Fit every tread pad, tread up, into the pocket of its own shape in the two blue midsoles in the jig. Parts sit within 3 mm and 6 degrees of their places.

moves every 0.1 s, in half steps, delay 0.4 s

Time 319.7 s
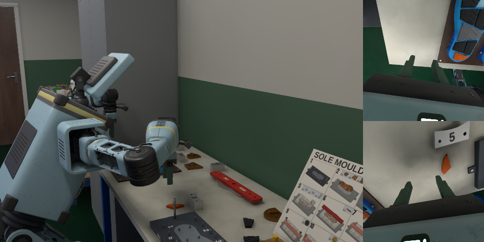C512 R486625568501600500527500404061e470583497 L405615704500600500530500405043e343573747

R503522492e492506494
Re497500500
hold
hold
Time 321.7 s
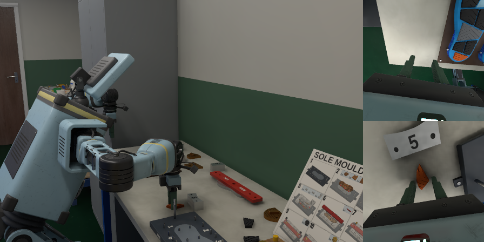C512 R490642553501600500523499403033e453584485 L405615704500600500530500405043e343573747

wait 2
R500480500
R500456503500502500500
R498432515500506500500
R496420531500512500500
R490438560501524501500
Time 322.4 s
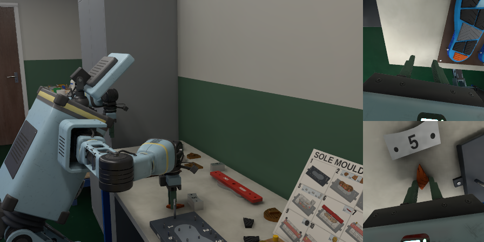C512 R490641553501600500523499403029e453584485 L405615704500600500530500405043e343573747

R486464591501534501500
R483486614500542500500
R479496625500548500500e606498598
R478500629501552501500e597492612
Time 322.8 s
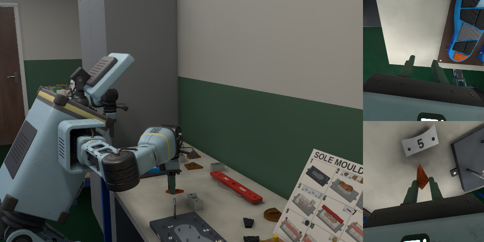C512 R489627557502600500516500401029e456583487 L405615704500600500530500405043e343573747

R478500629501552501500e586488620
R478502629501552501500
R478502629501552499500
R478502629501550499500
